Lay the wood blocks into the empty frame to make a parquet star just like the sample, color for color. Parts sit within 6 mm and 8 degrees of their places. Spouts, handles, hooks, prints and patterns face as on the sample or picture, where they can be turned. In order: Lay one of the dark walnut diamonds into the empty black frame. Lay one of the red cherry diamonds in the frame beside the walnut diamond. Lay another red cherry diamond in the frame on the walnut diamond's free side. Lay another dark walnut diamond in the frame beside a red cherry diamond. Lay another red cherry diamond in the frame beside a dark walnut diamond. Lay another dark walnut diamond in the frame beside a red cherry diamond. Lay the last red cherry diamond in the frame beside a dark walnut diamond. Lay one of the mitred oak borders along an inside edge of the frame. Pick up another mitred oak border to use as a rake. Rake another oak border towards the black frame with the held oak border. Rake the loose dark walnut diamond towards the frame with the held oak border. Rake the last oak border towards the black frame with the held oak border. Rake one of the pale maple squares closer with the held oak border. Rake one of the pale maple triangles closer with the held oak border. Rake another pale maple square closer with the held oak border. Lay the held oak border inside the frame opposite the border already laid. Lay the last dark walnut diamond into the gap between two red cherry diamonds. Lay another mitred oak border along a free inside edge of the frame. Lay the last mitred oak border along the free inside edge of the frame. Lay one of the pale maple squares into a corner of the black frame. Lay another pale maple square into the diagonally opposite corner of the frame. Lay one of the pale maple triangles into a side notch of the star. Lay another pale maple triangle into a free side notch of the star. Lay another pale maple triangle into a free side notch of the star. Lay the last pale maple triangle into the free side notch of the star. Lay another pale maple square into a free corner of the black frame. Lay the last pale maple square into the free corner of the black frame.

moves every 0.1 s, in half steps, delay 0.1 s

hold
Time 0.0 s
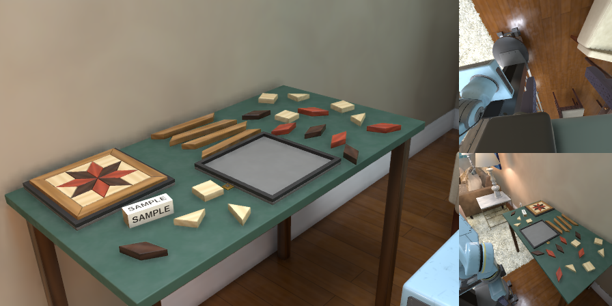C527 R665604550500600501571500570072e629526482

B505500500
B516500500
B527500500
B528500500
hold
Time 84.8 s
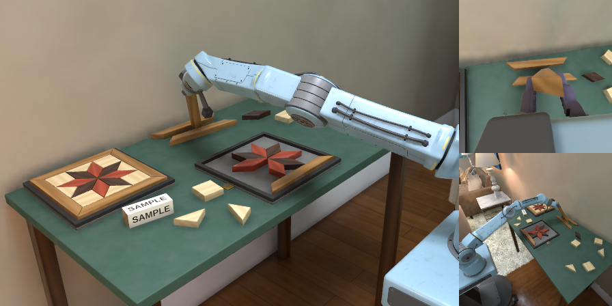C527 R462622602466553578576466556029e540599507

R512496479495500493500
R513496474492500494500
R515496471491502492500
R517496470492502491500
R514494467492500491500e498472468
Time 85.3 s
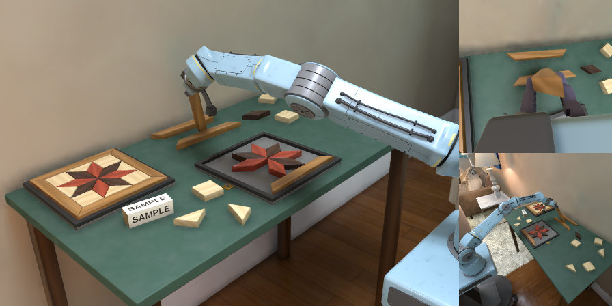C527 R465621595471560574574465558029e539589499

R515496469491500492500e498474470
R517498470491500492500
R517496470492500491500
R514496473493500492500
R512498476493500492500
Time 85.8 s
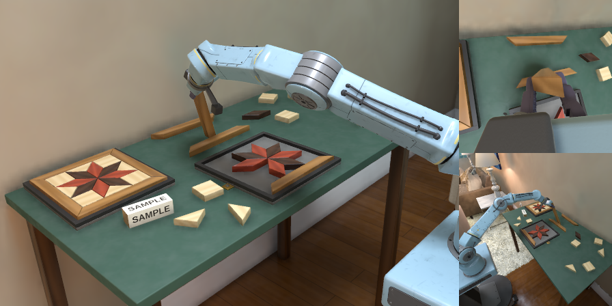C527 R469620587475568569571464561029e539583493

R512498476492500494500
R511498480494500495500
R508496486
R505494491500500497500
R500488497
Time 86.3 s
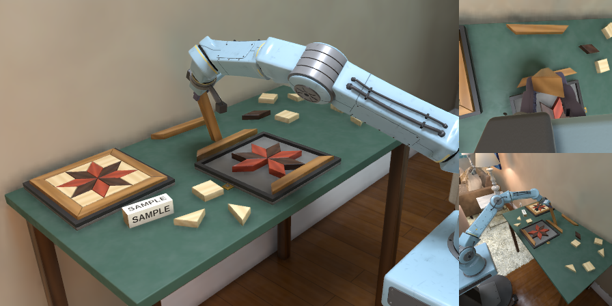C527 R472620581478572566569464563029e540578489

R497478503
R499472504
R500476503
R499482502
hold
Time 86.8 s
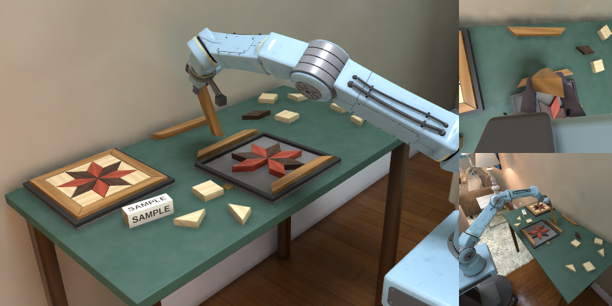C527 R472614581479572565569464563029e541577490

R500496500
hold
hold
R503500505500502503500
R507500513500504503500
R513500526502508507500
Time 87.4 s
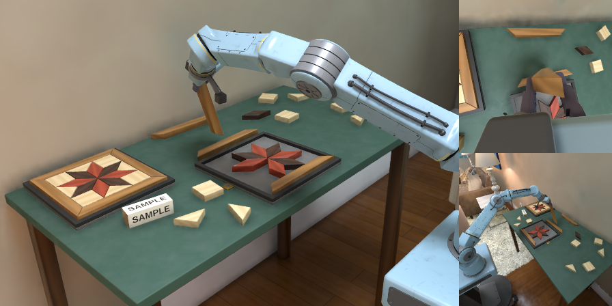C527 R472614582478572566570464562029e541577491

R515500538504512508500
R523502552506516512500
R529502562507520516500
R534500566507522516500
R536496567509522515500
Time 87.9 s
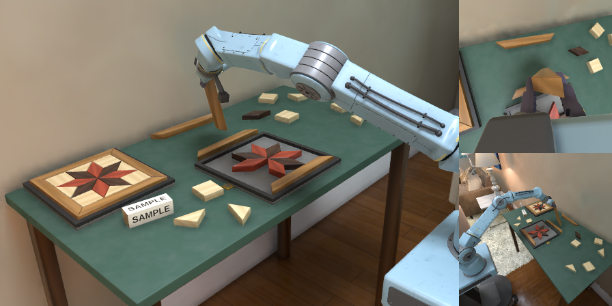C527 R477614594480568571580470552029e541580496

R537498566510520513500
R537496566510520513500
R540496565510520513500
R541496567513520513500
R542496562514520511500
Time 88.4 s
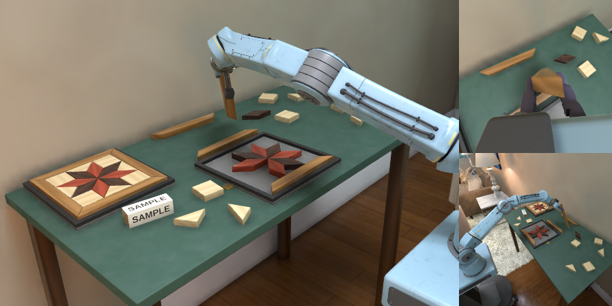C527 R488613612487559580592478532029e543586506

R544502564512522510500
R547504563514522511500
R545506559515520510500
R538504549512516507500
R533506539509512505500
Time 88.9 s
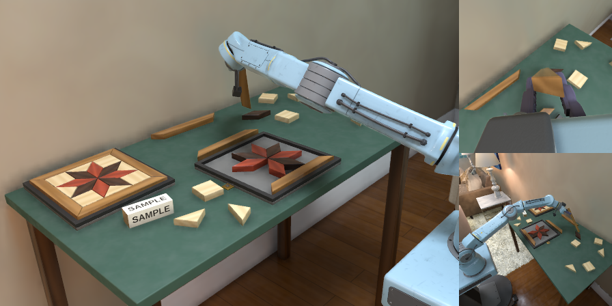C527 R500613629498547588598485511029e546595516

R523502526507508503500
R512500514504506501500
R506500505
hold
hold
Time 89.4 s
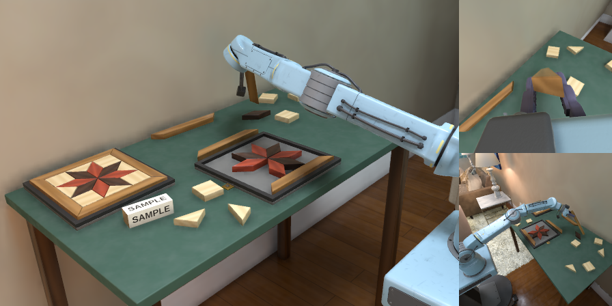C527 R505615636503543590599487502029e549600522

hold
R500504500
R500508500
R500514500
R500520500
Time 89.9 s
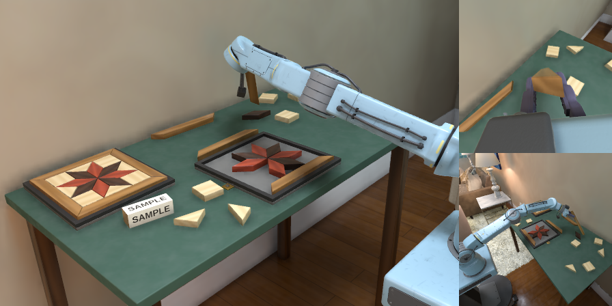C527 R506615636503543590599487503029e548600521

R500524500
R500522500500500500500
R498516499
R498510499
R499504494497500500500
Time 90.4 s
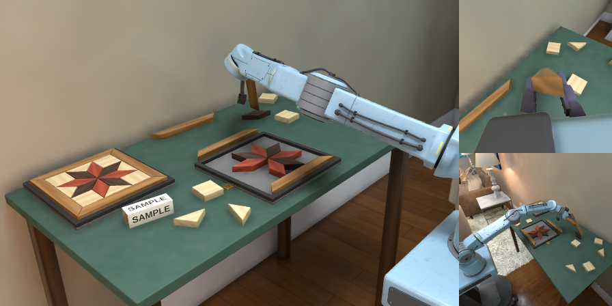C527 R505621636503543590599487503029e547602520

R500498487494500498500
R498494480493502497500
R498492478493502497500
R497492475493502497500
R497494472491502495500
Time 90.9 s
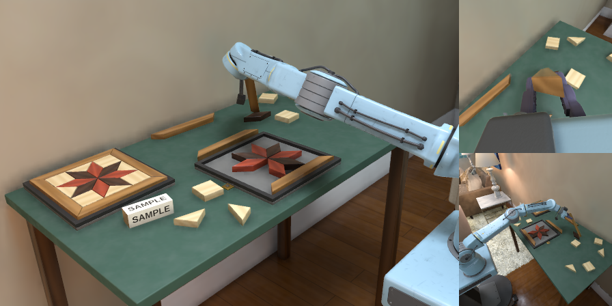C527 R505621632505547588599486502029e546600518

R497496469489502494500
R497494469489502494500
R497494469489502494500
R497496472491502495500
R497496475491500495500
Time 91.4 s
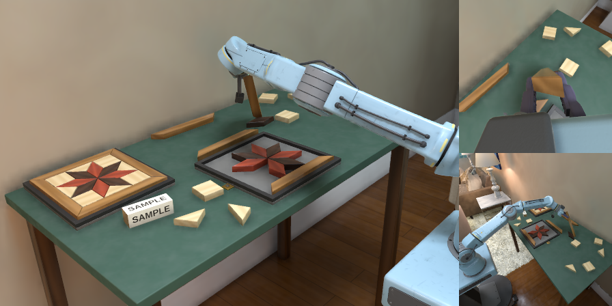C527 R504619623509556582598481502029e544594512

R498496478491500495500
R498498480493502497500
R498498483
R499494492498500499500
R500486500
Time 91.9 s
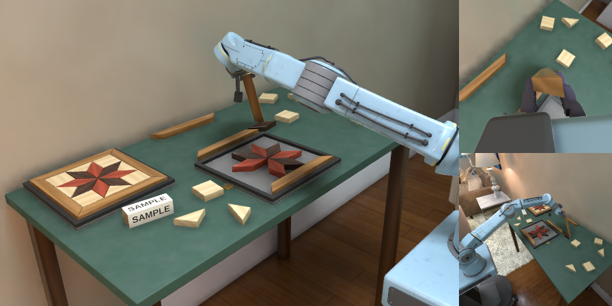C527 R504619618511561579598478503029e543592510

R502478504
R500472503
R499474502
R500484503
R500492500
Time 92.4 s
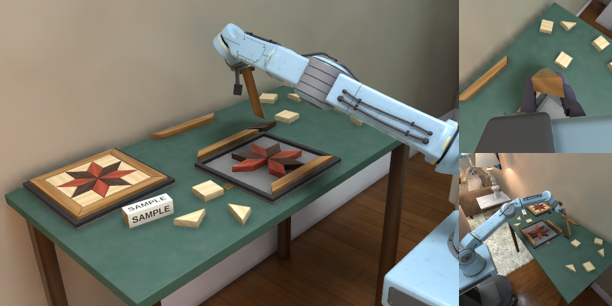C527 R503613618511561578598478503029e545591512

R500496500
hold
hold
R493502499503498500500
R486504499503494500500
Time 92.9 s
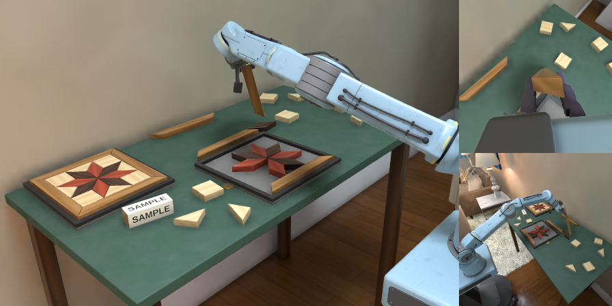C527 R503612618511561579598478503029e545591512

R471506497507488498500
R458508497511484499500
R441514494516478500500e479522481
R429516489518472499500
R424514485518472499500
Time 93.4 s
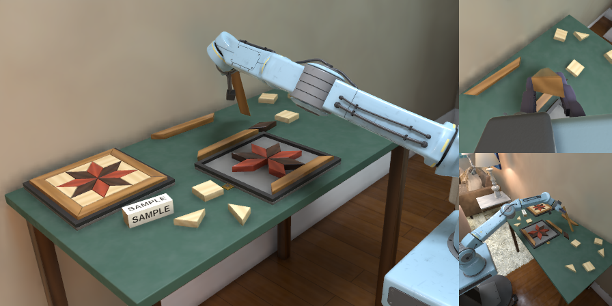C527 R492615617499553585596476516029e543594510

R423514484519472502500
R421514480519472502500
R422514476519472502500
R425514473519472505500
R427516472516474505500
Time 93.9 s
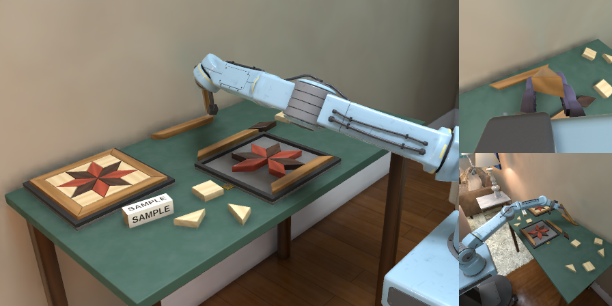C527 R471619612475537589589473536029e538601506

R436514474515478504500
R451510478512482504500
R467504484507486503500
R482504491504492501500
R493502497
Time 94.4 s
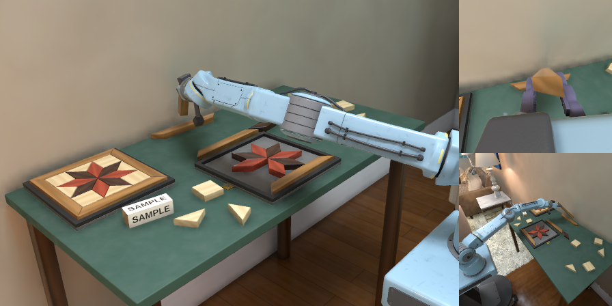C527 R457622606458527587583472548029e536607504

hold
hold
hold
R499502502498500499500
R495506503497500497500
R496512505497500497500
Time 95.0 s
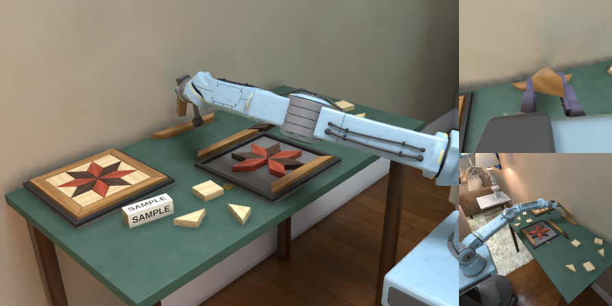C527 R456622606458527587582471549029e537609506

R499516502
R500518500498500499500
R498520499
R500514500
R500508500
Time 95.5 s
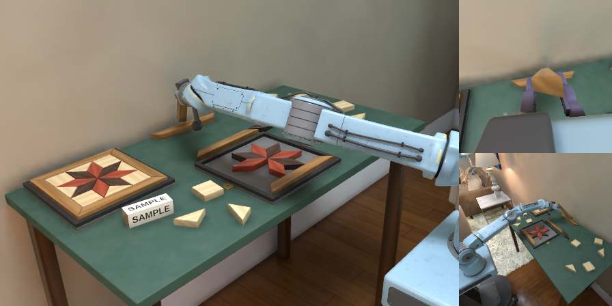C527 R456627606459530586582471549029e537612507

R505500497500500497500
R508496493497500495500
R510488488492500494500
R513490487491502492500
R515490484490502490500
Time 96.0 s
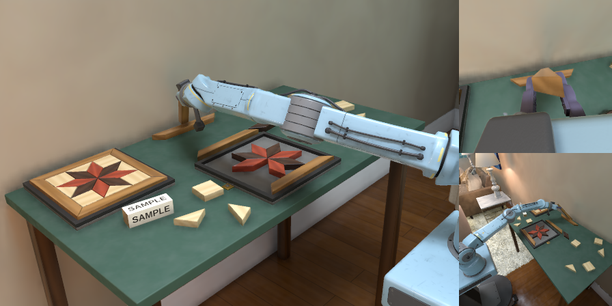C527 R457626605460534585581470551029e536606504

R515490481489500488500
R518488481487500487500
R518488481487500487500
R516488480487500487500
R517488483487500487500
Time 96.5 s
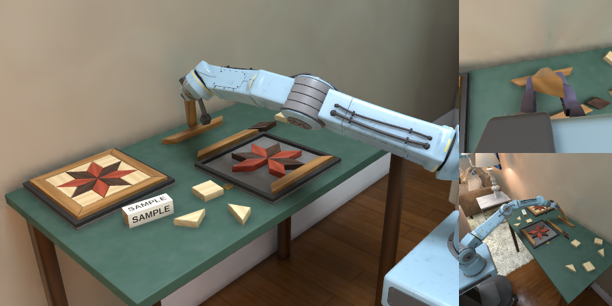C527 R461624600464547581578467553029e537597501

R517488483487500487500
R518490484487500487500
R515492484487500487500
R514494486489500488500
R514494486490500490500
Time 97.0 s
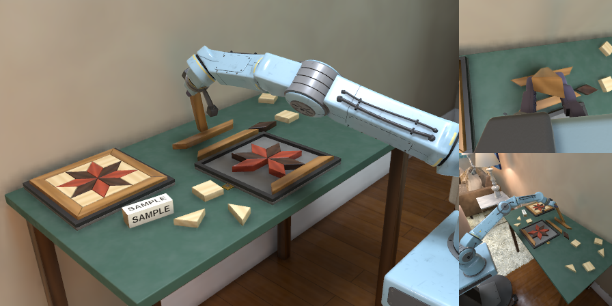C527 R466621595471560574574465558029e539590500

R511494486492500491500
R509496489492500494500
R506498492494500495500
R504494495
R501486498
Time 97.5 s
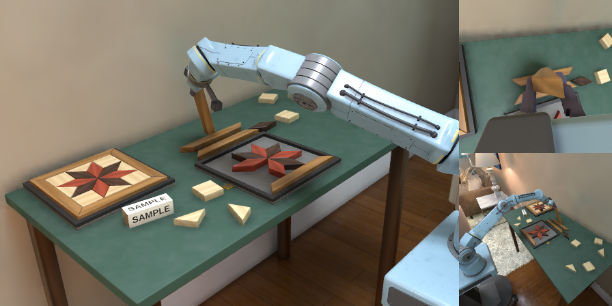C527 R469620592475568569571464561029e540587501

R499478502
R499472504
R497474503
R499482502
hold
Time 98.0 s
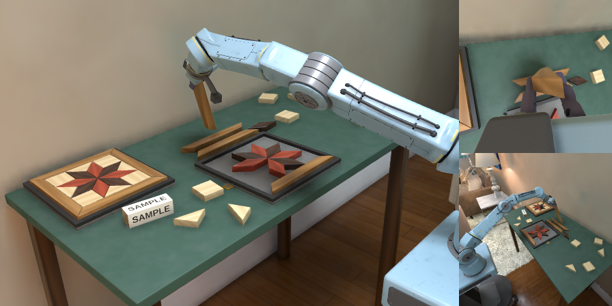C527 R469615592476568569571464561029e541587503

R500498500
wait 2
R506500505
R513500513500502500500
R525498523500506500500
R536498535502508501500
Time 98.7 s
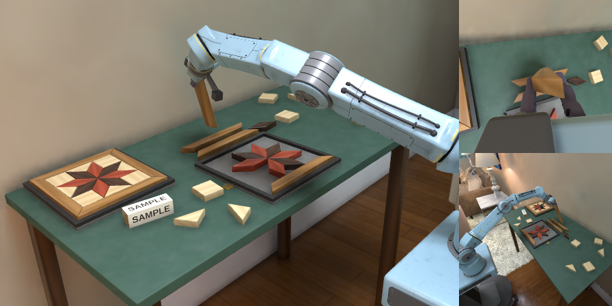C527 R470614594476569569572465560029e542586504

R552498550503510503500
R563500559502512501500
R568500562502514501500
R568500562504514501500
R568498562504514501500
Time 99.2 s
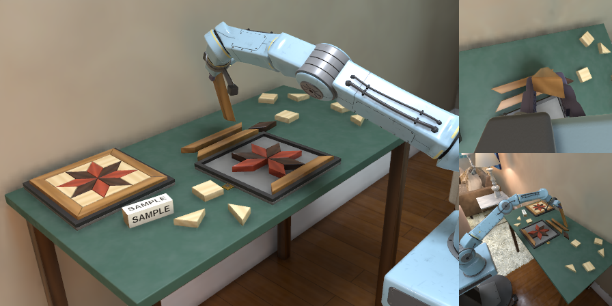C527 R484614607482567572578465552029e546583508

R569498561502514501500e517506529
R569500561502514501500e518508532
R569500561503514503500
R569500561503514503500
R566500558503514500500
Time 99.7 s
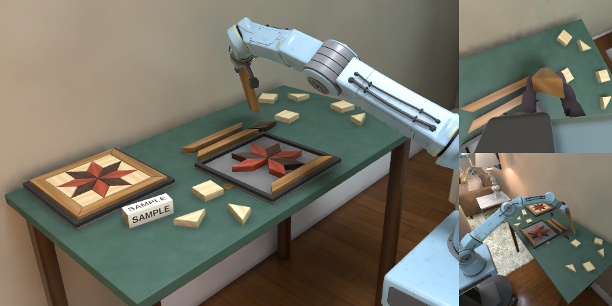C527 R505614626492565575585465539029e553584519

R558500549503512500500
R545498536502508501500
R530498524502506501500
R517500517
hold
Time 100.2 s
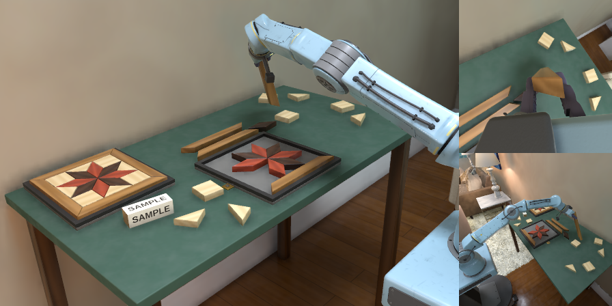C527 R518614636498564577588465531029e558587526

hold
hold
hold
R499504504497502497500
R497508507495502496500
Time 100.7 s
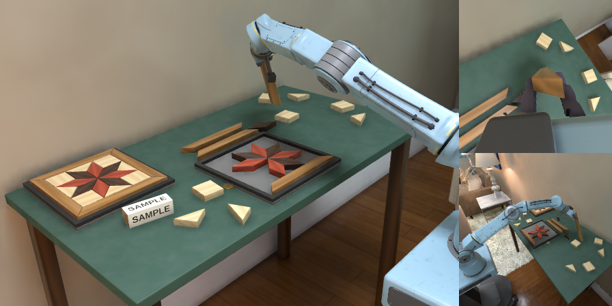C527 R518614637498564577588465531029e558587526

R498516509495500496500
R497516503
R500518500
R498522499
R500516500
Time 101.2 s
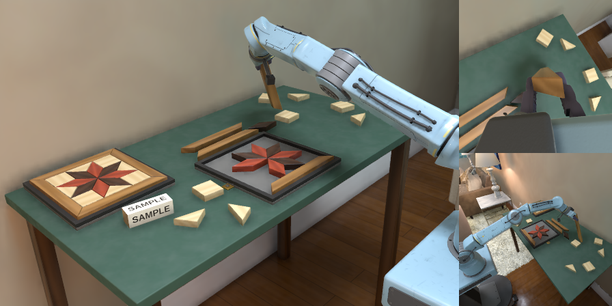C527 R518618638500566575588464532029e560593531

R502510501498500499500
R505504494
R509500489498500499500
R512496482
R516498480497500497500
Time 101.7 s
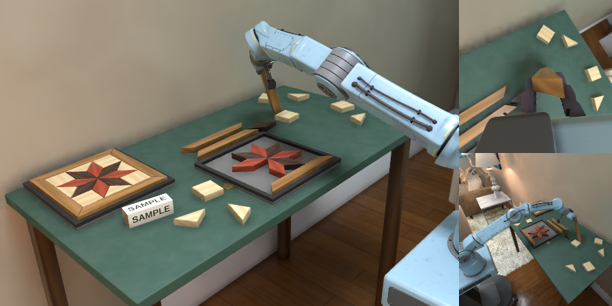C527 R519620637500567574588464532029e558591528

R520500475
R521500474496502499500
R522498469496502499500
R524498470495500496500
R524498470
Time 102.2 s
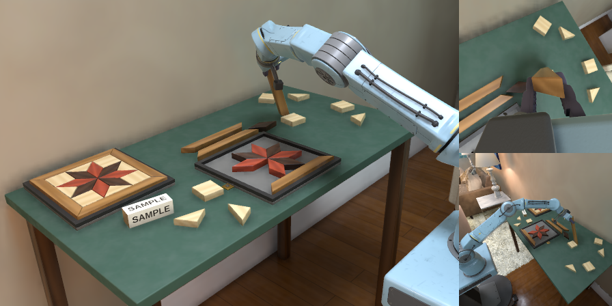C527 R524620630501569572588465533029e556579519

R524500470497500497500
R521498471494500498500
R521498474
R522500476497500497500
R516500477497500497500
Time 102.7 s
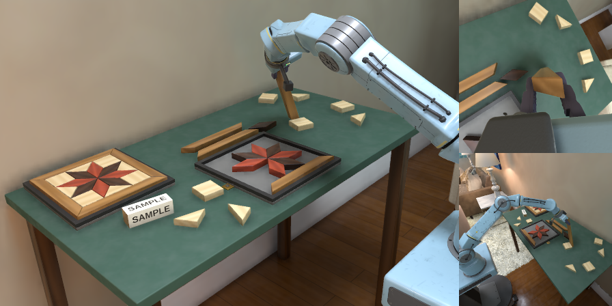C527 R530620623502572569587464535029e557570512

R515500481
R513498487498500499500
R506492492e498496493
R498486499
R497478503
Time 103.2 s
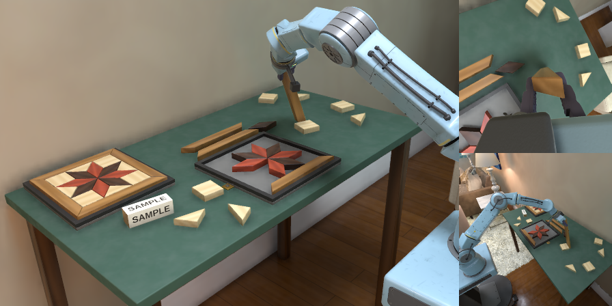C527 R534619618503574568586464536029e557566508

R500472503
R502474501
R499484502
R499492502
hold
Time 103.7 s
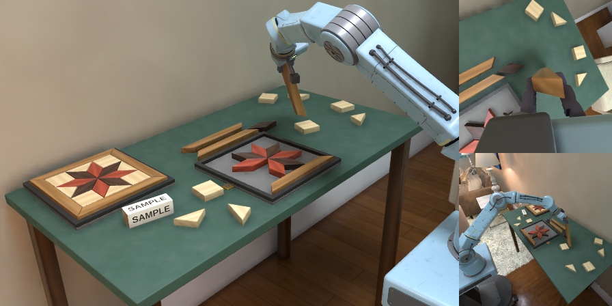C527 R534614619503573568586464536029e558565508

hold
hold
R499502507502502501500
R500504516505502504500
R502508532509502505500
R504508547515502507500
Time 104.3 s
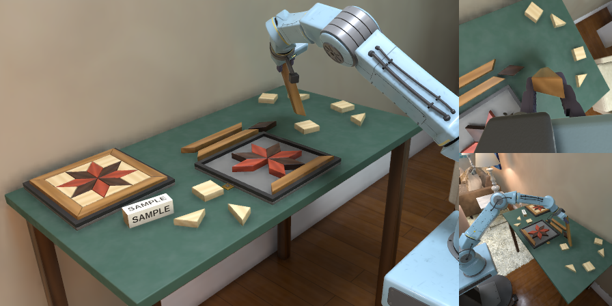C527 R533614620503573569587465534029e558566509

R504512565522504510500
R505512576526506513500
R509512582528508513500
R513510583530506511500
R514508581530506511500
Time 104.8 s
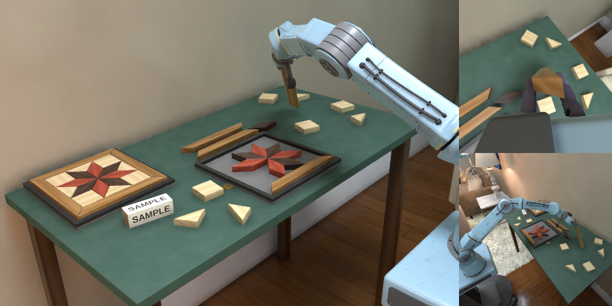C527 R535617638500557582592467523029e557577519

R519508582530508511500
R520516580532508511500
R519522575531508509500
R519522562528506507500
R514518547522504505500
